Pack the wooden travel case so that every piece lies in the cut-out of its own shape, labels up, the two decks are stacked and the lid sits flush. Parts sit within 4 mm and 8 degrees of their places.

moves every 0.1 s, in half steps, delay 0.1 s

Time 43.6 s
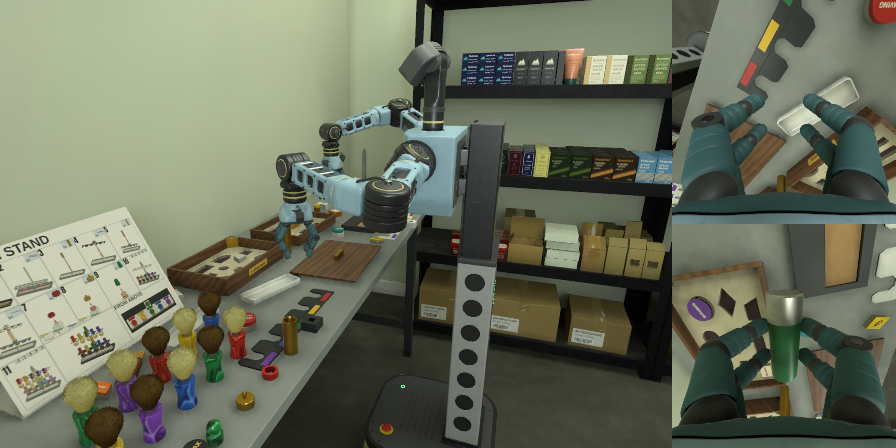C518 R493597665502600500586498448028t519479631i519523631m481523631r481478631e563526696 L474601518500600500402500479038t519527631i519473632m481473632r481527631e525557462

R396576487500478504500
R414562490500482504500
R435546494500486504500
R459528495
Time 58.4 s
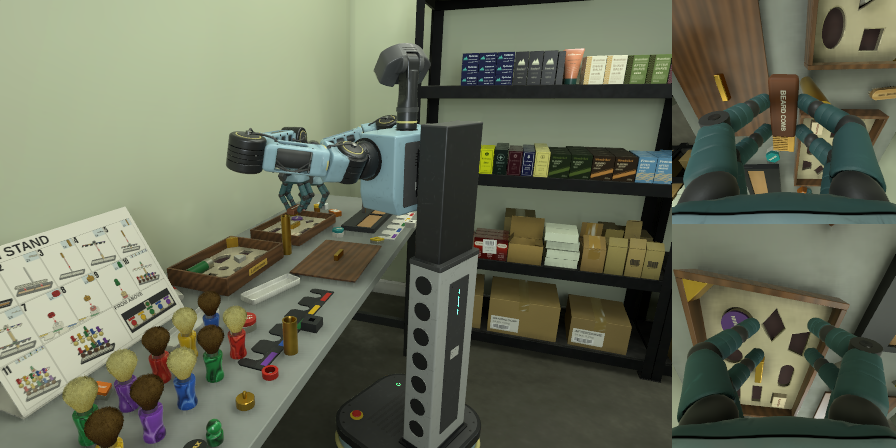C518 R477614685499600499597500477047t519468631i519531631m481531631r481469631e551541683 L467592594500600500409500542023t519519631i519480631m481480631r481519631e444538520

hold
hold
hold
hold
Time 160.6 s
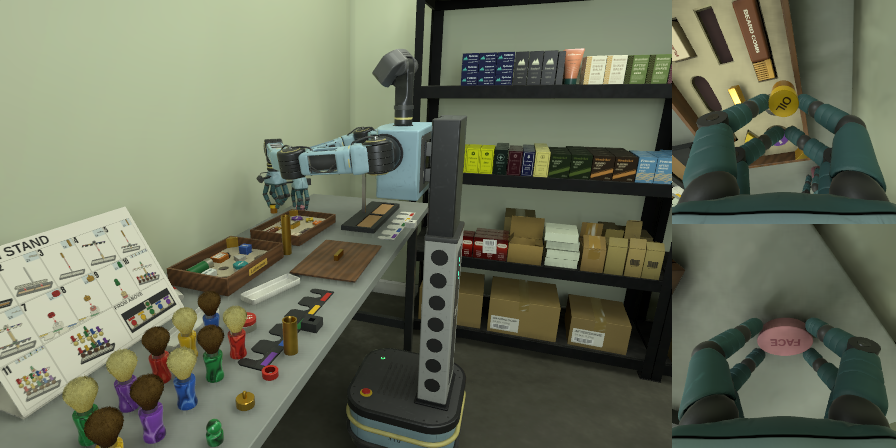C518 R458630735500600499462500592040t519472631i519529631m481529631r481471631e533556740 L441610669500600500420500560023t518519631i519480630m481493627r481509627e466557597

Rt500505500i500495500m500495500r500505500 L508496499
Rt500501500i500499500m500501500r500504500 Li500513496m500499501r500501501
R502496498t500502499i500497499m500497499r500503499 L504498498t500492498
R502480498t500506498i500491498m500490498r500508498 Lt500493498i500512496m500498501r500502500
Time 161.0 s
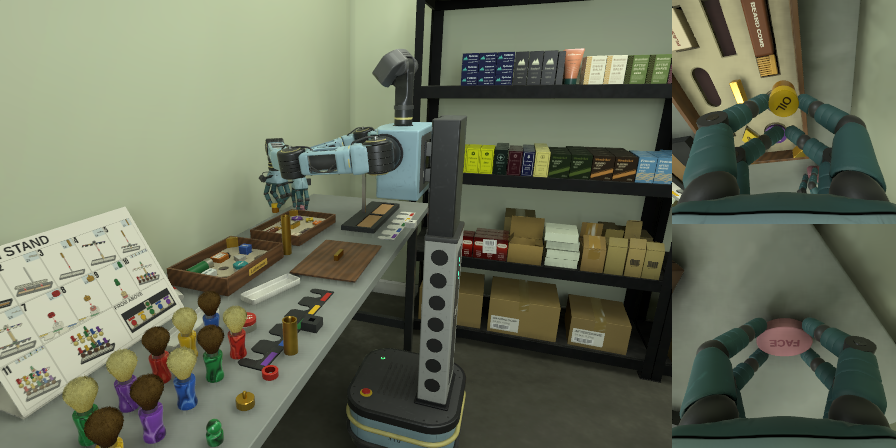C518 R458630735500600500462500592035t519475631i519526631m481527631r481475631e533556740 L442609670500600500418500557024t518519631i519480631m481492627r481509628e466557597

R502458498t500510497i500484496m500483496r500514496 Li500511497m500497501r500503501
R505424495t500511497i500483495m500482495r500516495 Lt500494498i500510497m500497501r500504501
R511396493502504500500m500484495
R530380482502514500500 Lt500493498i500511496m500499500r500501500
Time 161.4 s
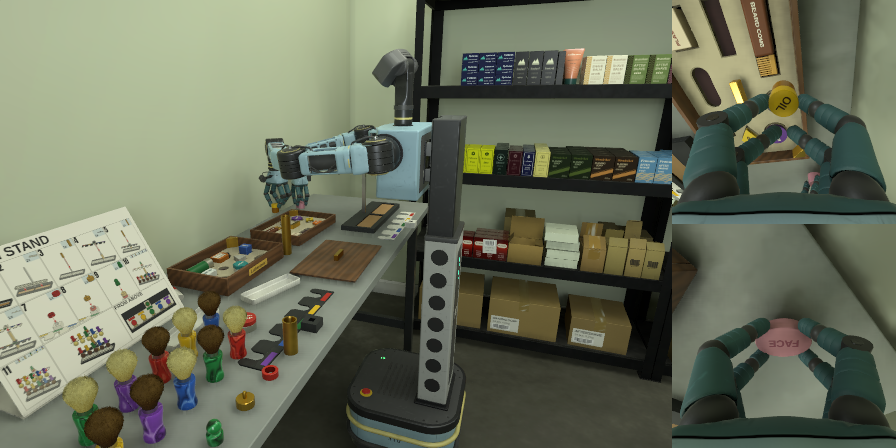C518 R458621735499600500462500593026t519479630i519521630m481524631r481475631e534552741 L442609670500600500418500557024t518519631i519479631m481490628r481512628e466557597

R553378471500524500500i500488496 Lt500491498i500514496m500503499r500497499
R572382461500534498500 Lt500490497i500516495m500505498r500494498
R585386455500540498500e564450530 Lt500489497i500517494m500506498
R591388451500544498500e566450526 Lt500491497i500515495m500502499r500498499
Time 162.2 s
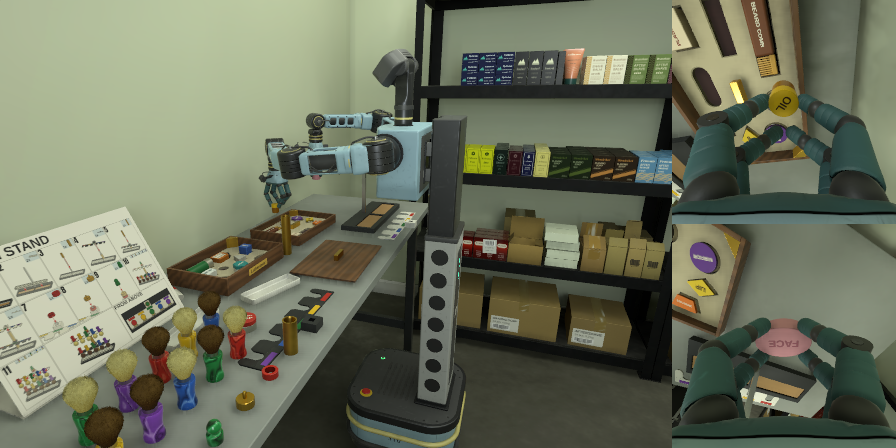C518 R481586723498600500499500600025t519480630i519521630m481524631r481475631e553538750 L442609670500600500418500557024t518520631i519480631m481489628r481512629e466557597

R593392450500546496500 Lt500494498i500509497m500498500r500502500
R593390450500546496500 Lt500491497i500513496m500504498r500496498
R592390448500544496500 Lt500489497i500516495m500509497r500491497
R592390448500544498500 Lt500489496i500517494m500509497r500491497
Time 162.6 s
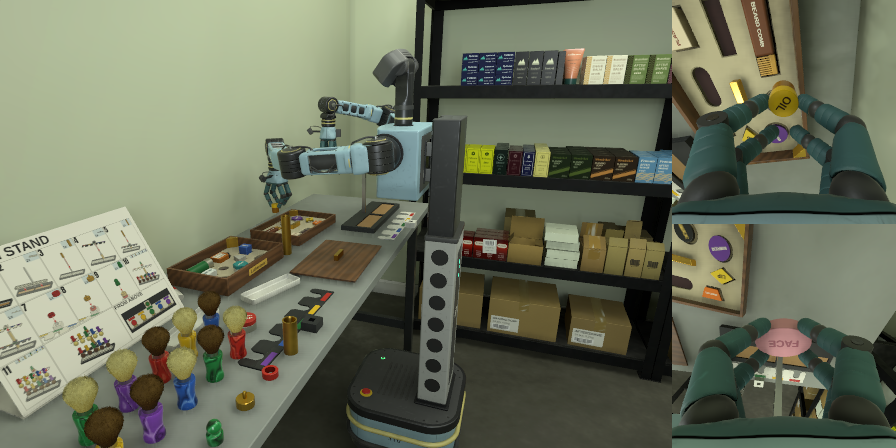C518 R493571717499600500521500598025t519480630i519521630m481524631r481475631e559534751 L442609670500600500418500557024t518519631i519479631m481488628r481513629e466557597

R592392448500544498500 Li500518494
R593404450500544498500e531462492 Lt500490497i500516495m500501500r500499500
R587418453500542498500 Lt500493498i500513496m500498501r500502501
R574440459500536498500 Lt500494499i500511497m500496502r500504502
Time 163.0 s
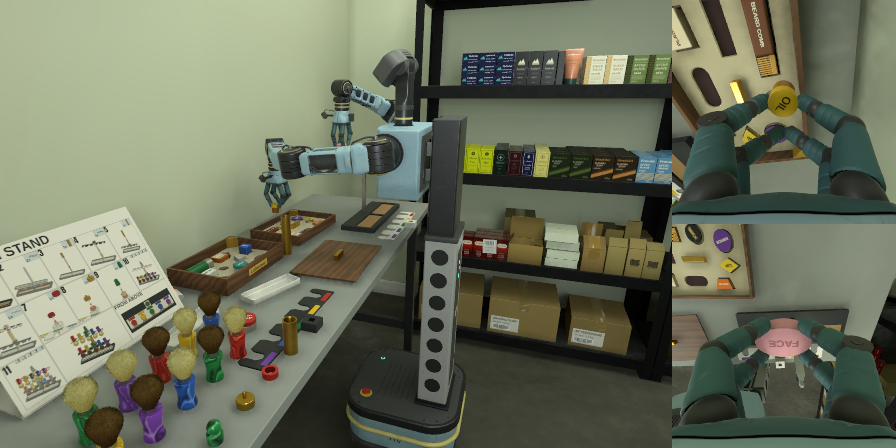C518 R507556709499600501543500590025t519480630i519521630m481524631r481475631e565529750 L442609670500600500418500557023t518519631i519479631m481494627r481508627e466557597

R558460467498528496500 Lt500495499i500509497m500495502r500505502
R538480477498518496500 Lt500496499i500508498m500494502r500506502
Lt500496499i500506499m500494502r500506502
Lt500497499i500505499m500495501r500505501
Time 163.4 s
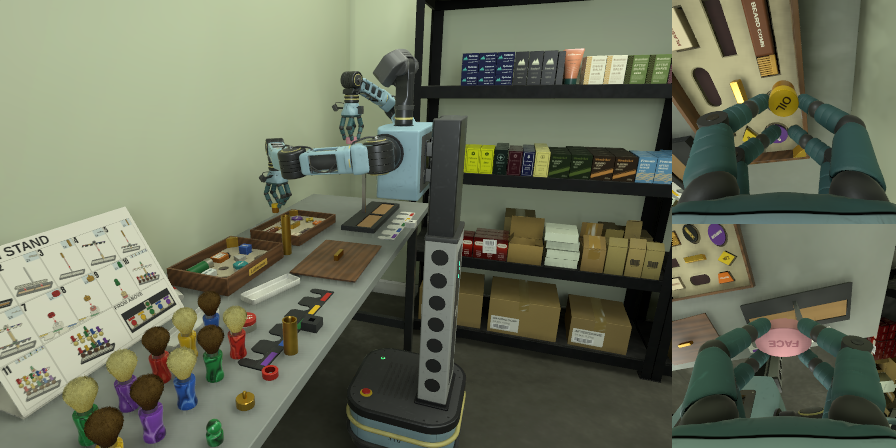C518 R516549705500600500556500583025t519480630i519521630m481524631r481475631e569526750 L442609670500600500418500557024t518520631i519479631m481488629r481514629e466557597

Lt500496498i500507498m500498500r500502500
Lt500495498i500509497m500501499r500499499
Lt500492498i500513496m500505498r500495498
Lt500489497i500518494m500510496r500490496
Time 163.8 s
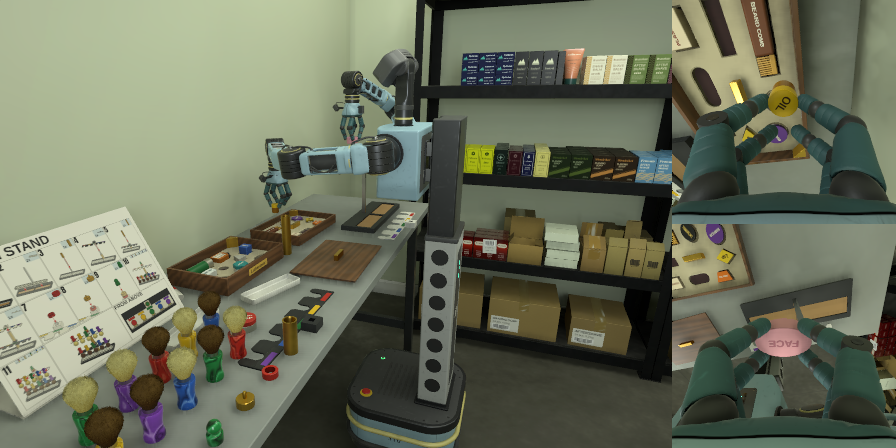C518 R516549705500600500556500583025t519480630i519521630m481524631r481475631e569526750 L442609670500600500418500557024t518519631i519479631m481486629r481515629e466557597

Lr500490496 B500506502
Lt500488496i500519493m500508497 B500516506
Lt500489497i500516495m500502500r500498500 B499528510
Lt500491497i500514495m500499501r500502501 B498539514
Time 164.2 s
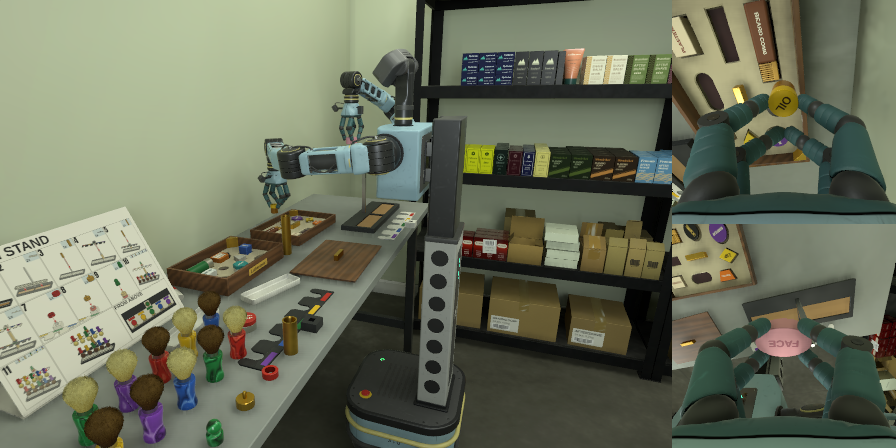C518 R513550700500600499555501584025t519480630i519521630m481524631r481475631e564526744 L439609663500600499417500556023t518519631i519480631m481494626r481508626e465557590

Lt500493498i500512496m500496502r500504502 B498550517
Lt500494498i500510497m500495502r500505502 B498558520
Lt500496499i500508498m500494502r500506502 B497564523
Li500507498m500494502r500506502 B497567524
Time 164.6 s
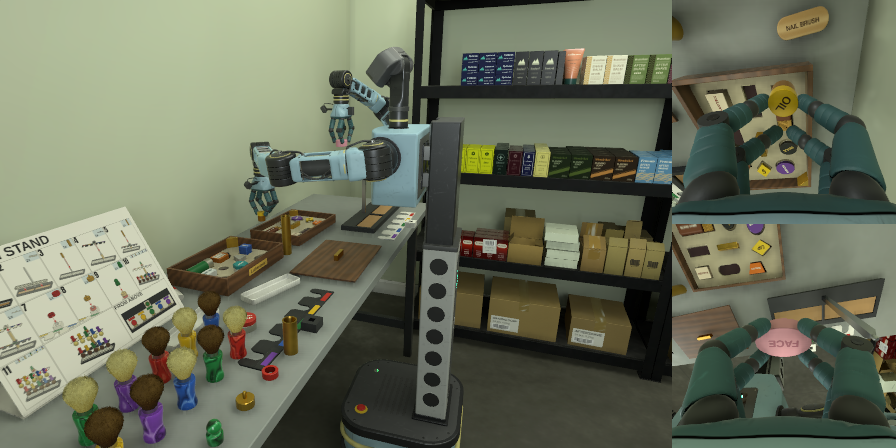C518 R503549677500600500551500586025t519480630i519521630m481524631r481475631e555526729 L431609638500600500414500552024t518519631i519479631m481491628r481511628e461557570

Lt500495499i500508498m500497501r500503501 B497570525
Lt500493498i500511497m500501500r500499500 B497570525
R502498498 Lt500492498i500513496m500504499r500495499 B497567524
Lt500491497m500505498r500495498 B497562522
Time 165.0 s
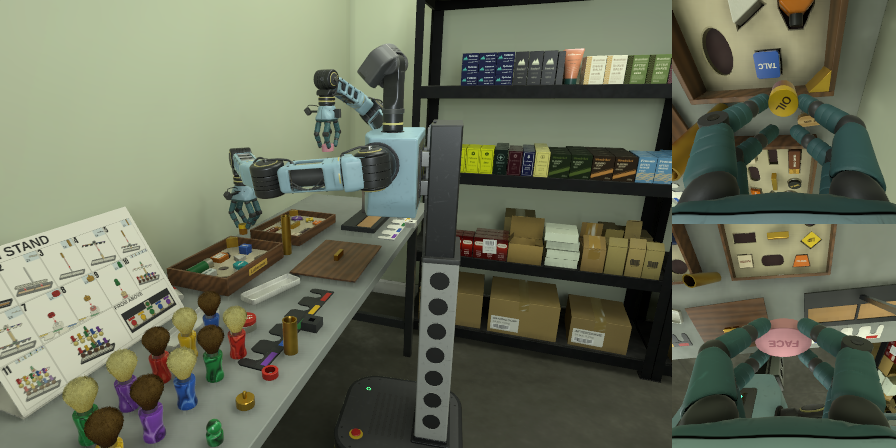C518 R491549645500600500545500589025t519480630i519521630m481524631r481475631e539526700 L421609601500600500411500545024t518519631i519479631m481487629r481514629e456557536

Lt500492498i500512496m500503499r500497499 B497556520
Lt500494498i500510497m500499500r500501500 B498549517
Lt500495499i500508498m500496502r500504502 B499539514
Lt500496499i500506498m500495502r500505502 B499527510
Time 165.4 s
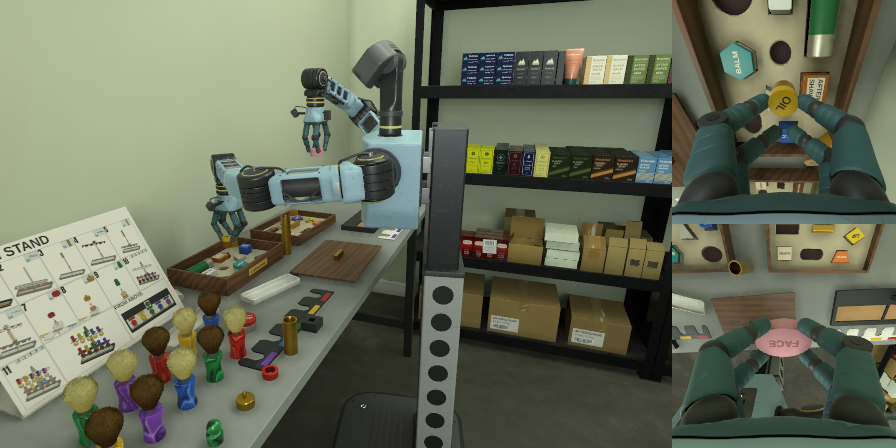C518 R483549619500600500540500592025t519480630i519521630m481524631r481475631e527526676 L416609571500600500409500540024t518519631i519479631m481490628r481511628e454557507

Lm500495501r500505501 B499515506
Lt500496499i500505499m500496501r500504501
hold
Lt500494498i500509497m500502499r500498499
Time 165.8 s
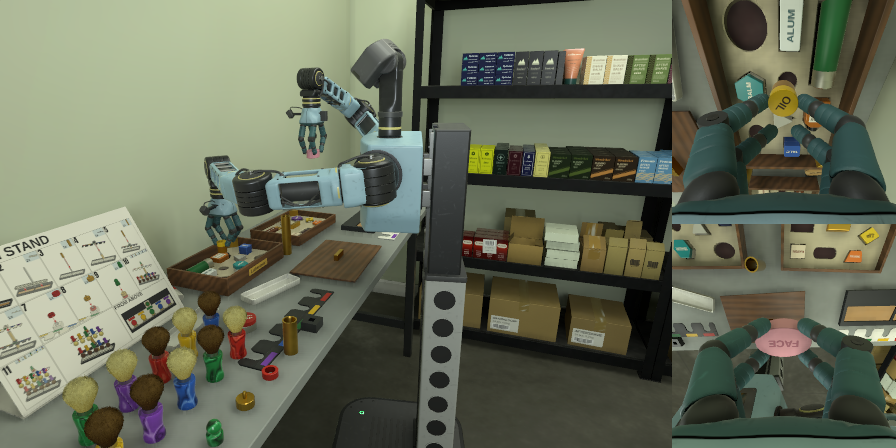C518 R481549613500600500538500592025t519480630i519521630m481524631r481475631e523526668 L415609563500600500408500539025t518519632i519479631m481485630r481516630e454557498

Lt500492498i500513496m500506498r500494498
hold
Lt500492497i500514495m500506498r500494498
Li500512496m500502499r500498499
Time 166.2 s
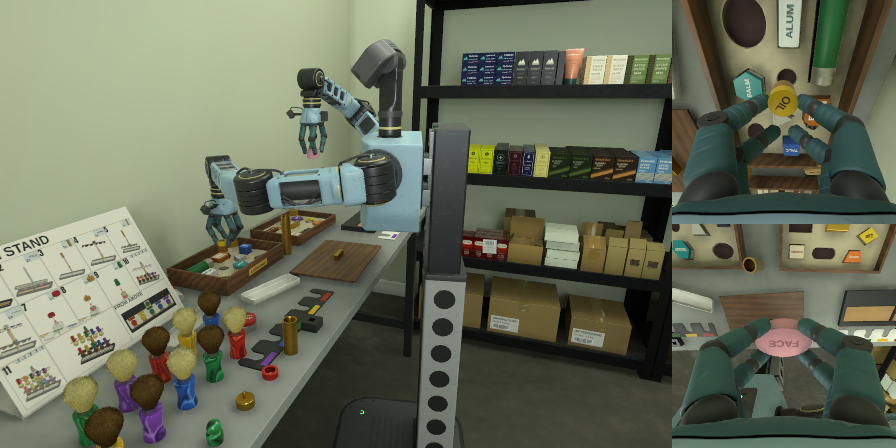C518 R481549613500600500538500592025t519480630i519521630m481524631r481475631e523526668 L415609564500600500408500539024t518519631i519479631m481489628r481512629e454557498

Lt500494498i500509497m500498500r500502500
Lt500496499i500508498m500496502r500505502
Lt500495499i500509497m500497501r500503501
Lt500493498i500513496m500501500r500499500
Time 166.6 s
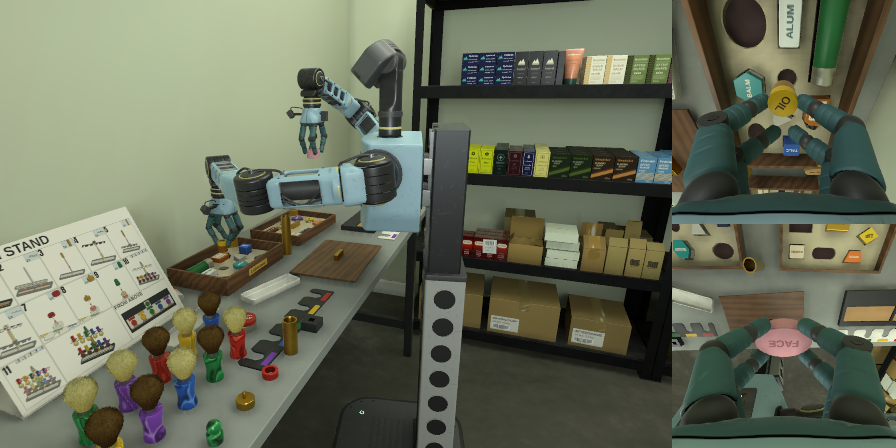C518 R481549614500600500538500592025t519480630i519521630m481524631r481475631e523526668 L415609564500600500408500539024t518519631i519479631m481489629r481513629e454557498

Lt500492498m500503499r500497499
hold
L502500498i500512497m500501500
L500508500t500494498i500510497m500499500r500501500
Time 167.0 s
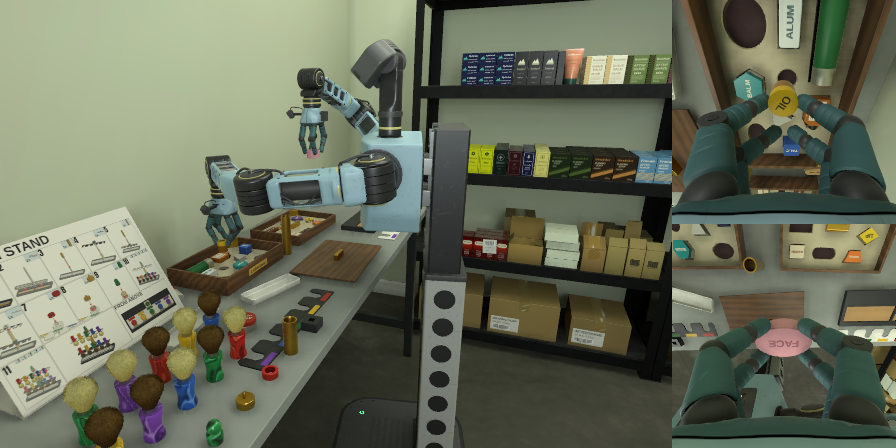C518 R481549613500600500538500592025t519480630i519521630m481524631r481475631e523526668 L415609564500600500408500539024t518519631i519479631m481490628r481511628e454557498

L498518500t500495499i500508498m500497501r500503501
L496532500t500496499i500507498m500495501r500505501
L494544503t500497499i500506498
L496558500m500496501r500504501
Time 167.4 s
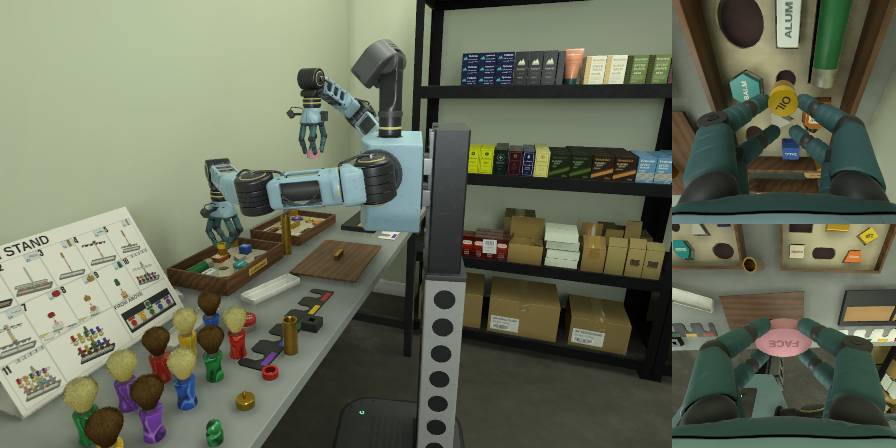C518 R481549613500600500538500592025t519480630i519521630m481524631r481475631e523526668 L414613565500600500408500539024t518519632i519479631m481487629r481515629e454559499

L500564500t500495499i500508498m500499501r500501501
L502558498t500492498i500513497m500505499r500495499
L502542498t500488496i500518494m500511496r500489496
L502528498t500489496i500517494m500509496r500491496
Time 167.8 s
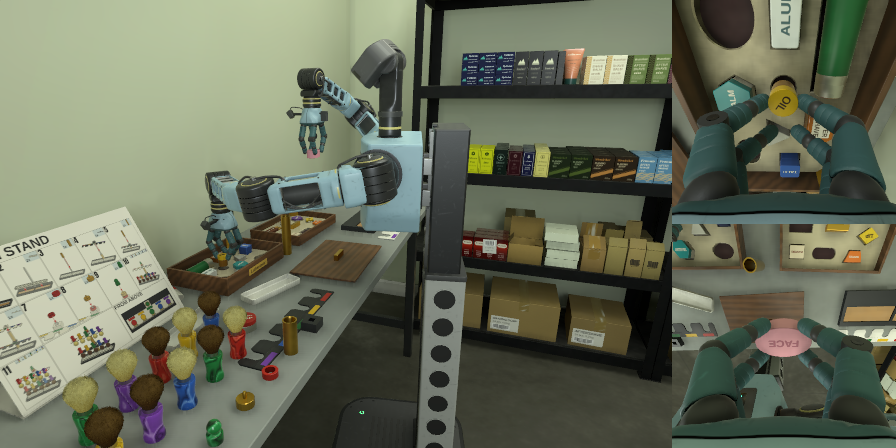C518 R481549613500600500538500592025t519480630i519521630m481524631r481475631e523526668 L414622565500600500408500539024t518519632i519479631m481487629r481514629e455562500

R501500496 L502518498t500492498i500512497m500503499r500497499
R493512491 L502512498t500497500i500504499m500497502r500503502
R479528480 L502510498t500501500i500499500m500494502r500506502
R460552467 Lt500503500i500497500m500492502r500508502
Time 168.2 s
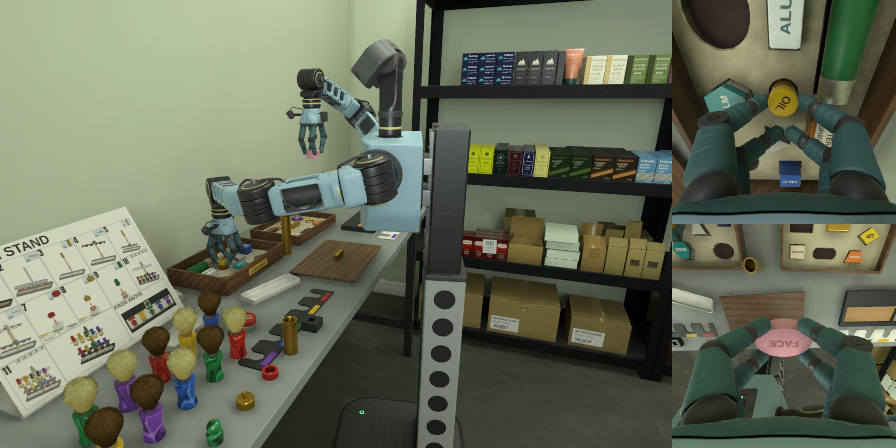C518 R480550613500600500538500592025t519480630i519521630m481524631r481475631e523526668 L414625565500600500408500539025t518519632i519479632m481492628r481510628e455564500

R440574453 Lt500505499i500495499m500491501r500509501
R429592444 Lt500506499i500494499m500489501r500509501
R420602439 L501498496t500504500i500497500m500490502r500508502
R418606436e423510463 L502482498i500501500r500506502
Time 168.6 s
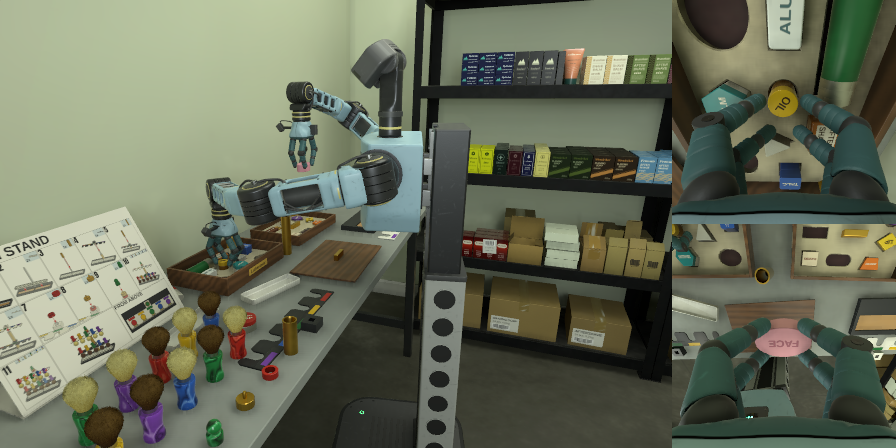C518 R471561606501600500539500592025t519480630i519521630m481524631r481475631e516527666 L414626565500600500408500539035t518525631i519474631m481482629r481519629e455564500

R417608434 L504462498i500502500m500495501r500504501
R417608434 L505436493500502500500t500499500
R417608434 L508418483500506500500r500502500
R418610436 L515422460500518500500
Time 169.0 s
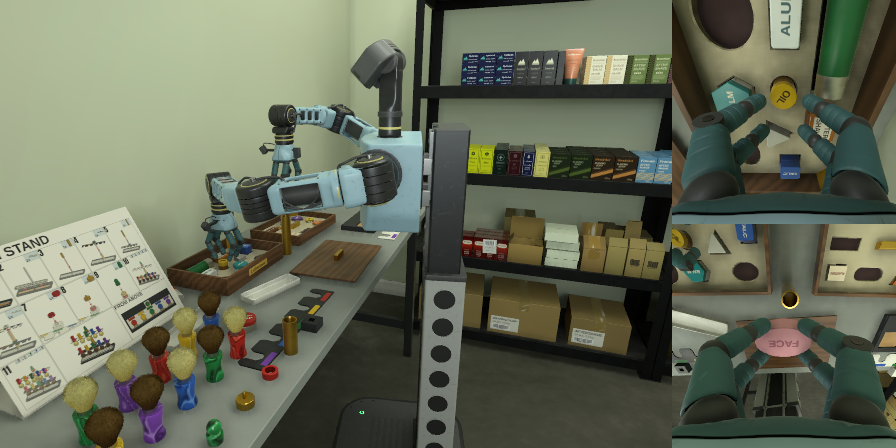C518 R458578597501600500538499592025t519480630i519521630m481524631r481475631e504529659 L414620565500600500408500540035t518525632i519475631m481476631r481524631e455563500

R420612437 L524436435500528500500t500504499i500496500m500495500r500505500
R424618441 L533454409500540500500t500511499i500489500m500488500r500512500
R431622444 L537466393500546498500t500511500
R442624455e447552446 L540472386500550498500
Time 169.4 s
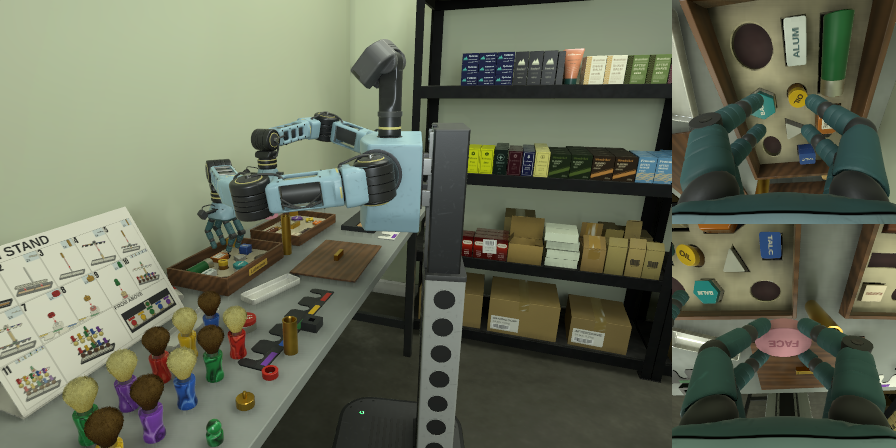C518 R444598586502600500538499592025t519480630i519521630m481524631r481475631e489536647 L418610553499600500417499555050t518533631i519468631m481468631r481532631e454558485

R457622465e458548453 L542476382500552498500
R473604479e472542467 L544478382500552498500
R489584489 L546480384500552498500
R496552497 L544482384500552498500
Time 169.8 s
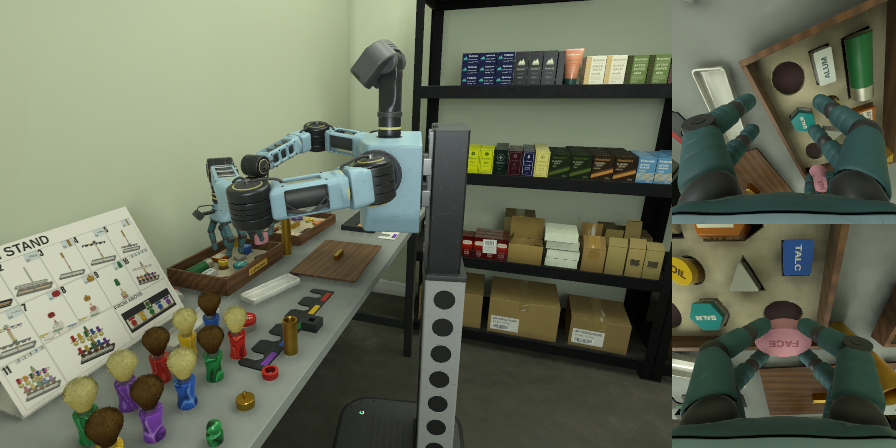C518 R438614582501600500539499592025t519480630i519521630m481524631r481475631e484542642 L423606537499600501432499574056t518536631i519464631m481464631r481536631e456557470

L544484384498554498500
R502510500 L544486384498554498500
L544488384498554498500
L544490384500552498500
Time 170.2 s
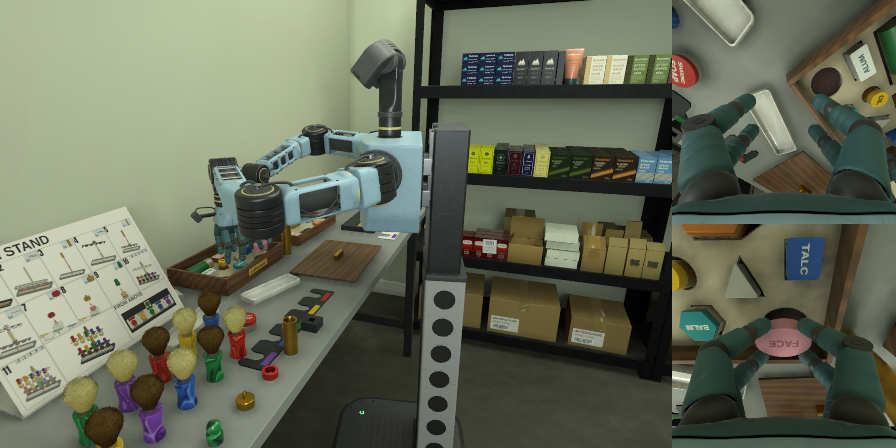C518 R438619582500600500538500592025t519480630i519521630m481524631r481475631e483545641 L431604517499600500459499591056t518536631i519464631m481464631r481536631e467556450

L544490384500552498500
L544492384500552500500
L544494384500552500500
L542498386498552500500
